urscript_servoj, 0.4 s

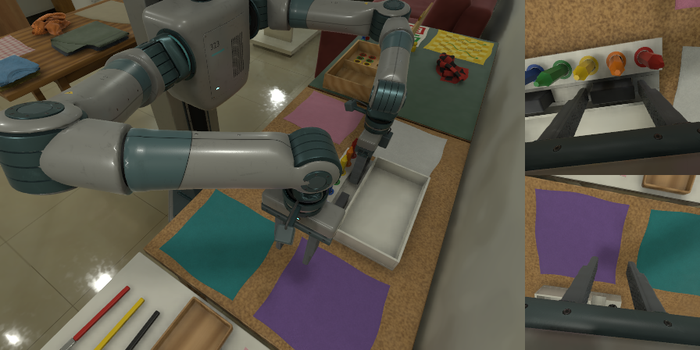R joints 122 56 -120 100 -74 84 -52, 589 -393 168, 0 0 -100, -100 -1 0, 50. L joints 94 16 -98 93 -87 82 76, 606 7 48, 0 0 -100, 0 100 0, 86. Torso joints 573. Base. Camera 685 -657 711, -36 55 -76, 83 55 0
servoj([2.1285, 0.9739, -2.0962, 1.7474, -1.2832, 1.4692, -0.9049]) # right
rq_move(156) # right
servoj([1.6358, 0.2786, -1.7148, 1.6208, -1.5223, 1.4371, 1.3314]) # left
rq_move(84) # left
set_torso([0.573])
set_base([0.000, 0.000, 0.0000])

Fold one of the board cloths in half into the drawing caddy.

servoj([1.6478, 0.2799, -1.7074, 1.6235, -1.5099, 1.4482, 1.3315]) # left
rq_move(83) # left
set_base([0.000, 0.000, -0.0001])
